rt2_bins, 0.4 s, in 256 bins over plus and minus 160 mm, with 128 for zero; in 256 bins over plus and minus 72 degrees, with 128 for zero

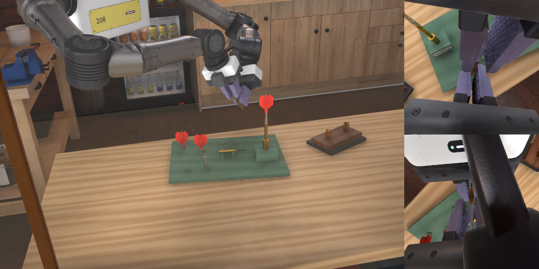R 512 37 171, 18 39 -90, 93 22 28, 14. L 517 68 133, 27 -66 -70, -96 -13 -25, 7. Base. Camera 1176 -883 620, -58 67 -46, 78 63 -6

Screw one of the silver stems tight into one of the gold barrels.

0 128 128 128 99 103 215 217 128 128 128 128 128 128 255 128 128 128
